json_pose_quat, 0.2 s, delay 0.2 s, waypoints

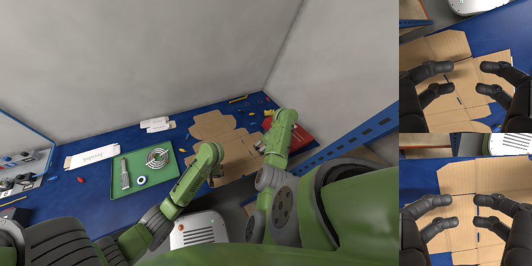R 406 -433 60, -15 10 -98, -17 98 13, 27, tips 18 -25 129, 18 18 127, -18 18 127, -18 -18 127. L 330 -102 62, 4 -4 -100, 14 99 -3, 34, tips 18 26 130, 18 -24 129, -18 -23 129, -18 23 129. Base. Head -10 54. Camera 105 -14 748, 58 -10 -81, -17 -99 0
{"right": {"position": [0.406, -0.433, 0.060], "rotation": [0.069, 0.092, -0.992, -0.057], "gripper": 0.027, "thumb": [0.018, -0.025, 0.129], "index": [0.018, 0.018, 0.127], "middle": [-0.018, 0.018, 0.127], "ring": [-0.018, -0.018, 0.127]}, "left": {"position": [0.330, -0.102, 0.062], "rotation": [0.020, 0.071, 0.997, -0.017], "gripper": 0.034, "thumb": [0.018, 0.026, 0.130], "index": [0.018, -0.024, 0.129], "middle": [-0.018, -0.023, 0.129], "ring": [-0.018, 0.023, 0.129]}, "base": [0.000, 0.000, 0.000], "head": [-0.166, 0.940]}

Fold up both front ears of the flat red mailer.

{"right": {"position": [0.390, -0.468, 0.051], "rotation": [0.074, 0.102, -0.990, -0.063], "gripper": 0.039, "thumb": [0.018, -0.028, 0.130], "index": [0.018, 0.028, 0.130], "middle": [-0.018, 0.028, 0.130], "ring": [-0.018, -0.028, 0.130]}, "left": {"position": [0.311, -0.107, 0.049], "rotation": [0.006, -0.106, 0.992, -0.070], "gripper": 0.040, "thumb": [0.018, 0.028, 0.131], "index": [0.018, -0.028, 0.130], "middle": [-0.018, -0.028, 0.130], "ring": [-0.018, 0.028, 0.130]}}
